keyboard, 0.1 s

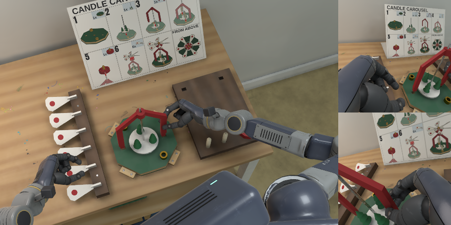R -21 1224 561, -81 51 -31, -33 4 94, 5, tips 15 36 124, 24 56 125, 7 56 125, -10 42 56, -22 42 51. L -252 1124 383, 65 70 28, 32 9 -94, 8, tips 15 -31 124, 16 -63 125, 6 -44 75, -10 -40 66, -21 -39 60. Base. Camera 1307, -1 90 44, 100 1 0

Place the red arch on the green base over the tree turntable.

R> f1 s1 x5
